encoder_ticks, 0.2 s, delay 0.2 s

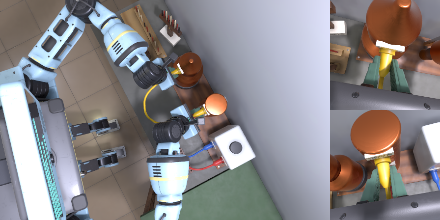R joints 127 15 -100 94 -115 68 75, 599 15 1082, 64 15 -75, 22 -97 -1, 19. L joints 121 42 -96 112 -112 83 84, 553 199 1037, 48 10 -87, 22 -98 1, 20. Torso joints 449. Camera 468 7 2004, 1 6 -100, 97 -26 0
3488,2218,915,3118,737,2821,2897,19,3428,2530,953,3319,768,2995,3000,20,449

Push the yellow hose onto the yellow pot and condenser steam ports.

3487,2219,915,3120,736,2821,2898,42,3427,2530,953,3320,768,2996,3002,41,449
